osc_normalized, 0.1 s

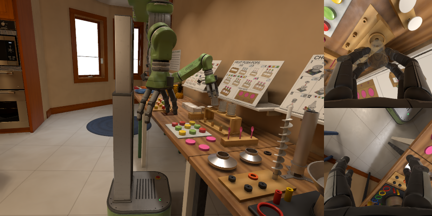R 67 -603 237, 0 0 -100, 71 70 0, 126, tips 18 -74 147, 18 74 147, -18 74 147, -18 -74 147. L 500 8 206, 31 -12 -94, 50 86 6, 30, tips 19 22 146, 18 -24 146, -18 -24 146, -18 22 146. Base. Camera 18 -1222 415, 9 97 -24, 100 -8 5

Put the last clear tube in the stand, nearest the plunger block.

[0.000, 0.000, 0.000, 0.000, 0.000, 0.000, -1.00, 0.000, 0.000, 0.000, 0.000, 0.000, 0.000, 0.000, 0.000, 0.000, 0.000, 0.000, 0.000, 0.001, -0.003, -0.006, -0.003, -0.007, 0.000, 0.75, -0.002, 0.014, 0.006, 0.000, -0.018, 0.009, 0.000, -0.015, 0.006, 0.000, 0.016, 0.007, 0.000, 0.000, 0.000]
